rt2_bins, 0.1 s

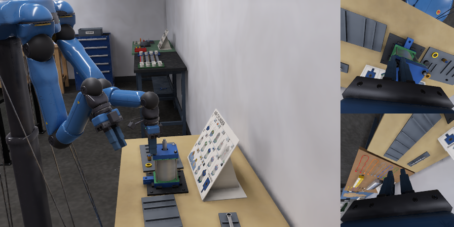R 382 -470 332, 39 -33 -86, 64 77 -1, 19. L 496 -217 190, 1 0 -100, -22 98 -1, 12. Base. Camera 504 -1656 843, 5 95 -32, 100 -6 -3

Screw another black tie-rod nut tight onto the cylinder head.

0 128 128 128 128 128 128 204 128 129 128 128 128 89 254 128 128 128
